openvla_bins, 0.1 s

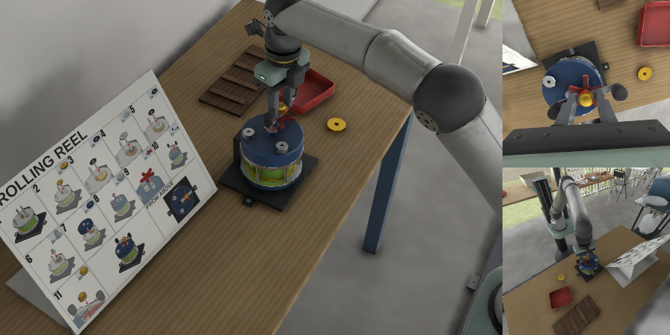R 60 -126 1310, 0 68 74, 70 -53 49, 33. Camera 1056, 1 -68 -74

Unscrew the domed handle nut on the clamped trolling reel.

128 128 128 128 128 128 0
